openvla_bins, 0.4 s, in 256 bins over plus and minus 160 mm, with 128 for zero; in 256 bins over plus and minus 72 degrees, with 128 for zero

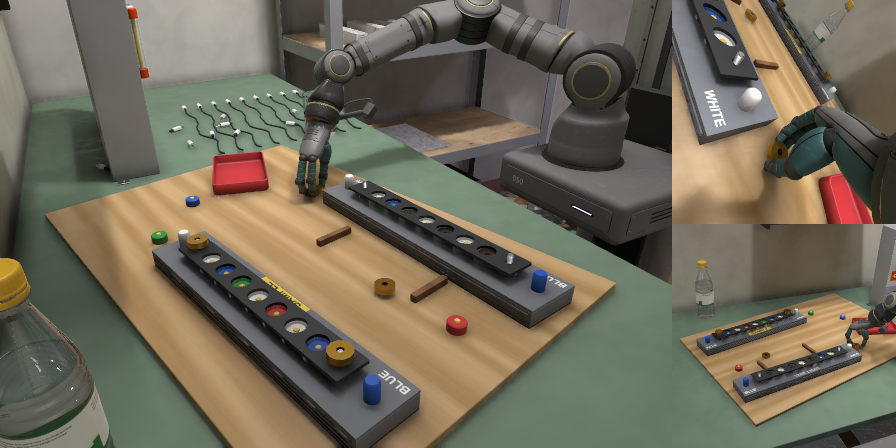R -36 -67 944, 2 88 48, -45 43 -78, 25, tips 13 20 105, 18 57 105, 3 58 105. Base. Camera 411, -3 -88 -47

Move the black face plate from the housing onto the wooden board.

132 100 107 128 128 128 166 128 117 128 128 139 129 128 139 128 128 128 128
